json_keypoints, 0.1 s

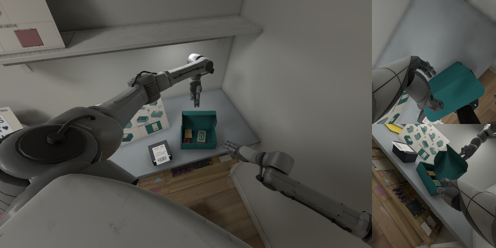R 511 -65 118, 4 8 -100, 41 91 9, 39, tips 30 105 101, 29 155 104, 4 166 110, -19 153 110. L 689 261 243, -69 -37 -62, -55 -30 78, 75, tips 11 -5 134, 26 -97 135, 7 -96 135, -11 -44 71. Base. Head 28 52. Camera 124 36 817, 54 29 -79, 47 -88 0
{"right": {"points": [506.9, -74.7, 237.1, 499.2, -92.2, 114.9, 523.7, -38.5, 120.1], "thumb": [30.5, 104.8, 100.9], "index": [28.9, 154.7, 104.5], "middle": [4.5, 165.9, 109.8], "ring": [-18.8, 153.0, 109.7]}, "left": {"points": [771.3, 305.8, 317.5, 662.7, 246.9, 280.1, 714.5, 275.3, 205.8], "thumb": [11.2, -5.3, 133.8], "index": [25.6, -96.6, 135.4], "middle": [6.8, -96.2, 135.4], "ring": [-10.6, -43.7, 71.1]}, "base": [0.0, 0.0, 0.000], "head": [0.493, 0.903]}

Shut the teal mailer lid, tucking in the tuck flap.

{"right": {"points": [506.7, -74.7, 237.1, 499.1, -92.0, 115.0, 523.6, -38.4, 120.2], "thumb": [30.2, 104.8, 100.9], "index": [29.6, 154.7, 104.1], "middle": [4.4, 166.0, 109.8], "ring": [-19.1, 156.3, 105.4]}, "left": {"points": [767.1, 304.1, 313.7, 658.4, 245.0, 276.9, 710.2, 273.0, 202.0], "thumb": [11.3, -5.2, 133.8], "index": [25.6, -96.9, 135.8], "middle": [6.8, -96.6, 135.5], "ring": [-10.6, -43.5, 70.5]}, "base": [0.1, 0.1, 0.000], "head": [0.491, 0.903]}
